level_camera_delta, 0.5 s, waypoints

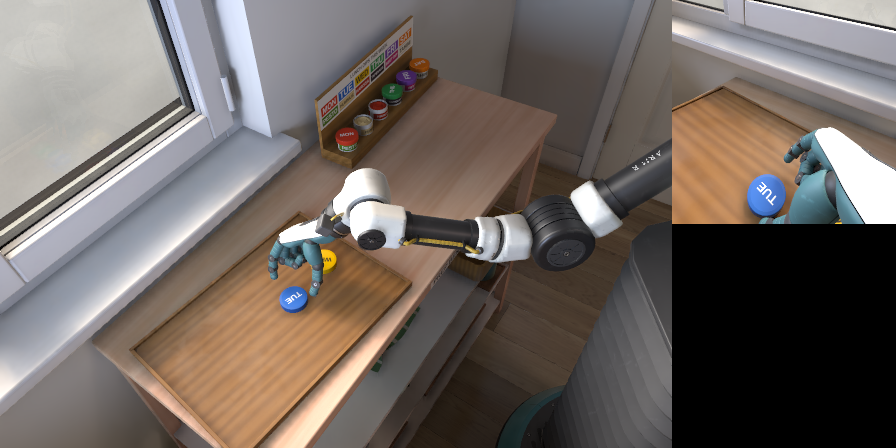R -141 798 598, -22 89 -40, -88 0 48, 47, tips 15 4 125, 15 89 125, 6 44 74, -10 40 66, -21 39 59. Base. Camera 848, -6 74 68, 100 8 0

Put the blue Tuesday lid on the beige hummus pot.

R498508494500499501499t500502500i500498500m500500500r500500499l500500500 B500501500
